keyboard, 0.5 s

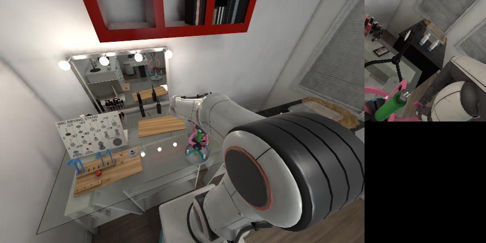R 138 554 482, 13 99 -2, 92 -11 37, 0, tips 21 55 176, 23 75 178, 9 64 89, -15 60 80, -31 59 73. Base. Camera 873, 0 69 72, 100 0 0

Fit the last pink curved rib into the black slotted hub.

> f8 e1
